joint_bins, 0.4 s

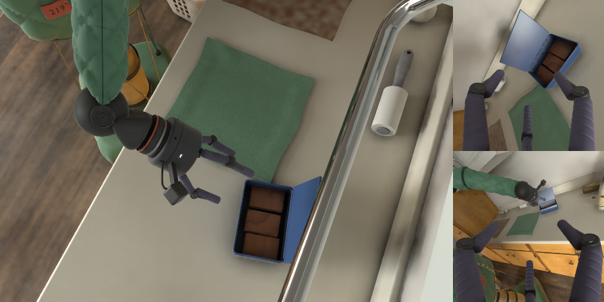R joints 35 19 20 96 62 77 32, 516 -247 296, 35 92 -18, 93 -34 10, 102. L joints -12 47 35 53 90 -62 88, 744 181 161, 51 64 -58, 50 -77 -41, 90. Torso joints 328. Camera 916 115 802, -32 11 -94, 36 93 -2

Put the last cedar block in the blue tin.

128 128 128 128 128 128 128 255 128 128 128 128 128 128 128 224 128
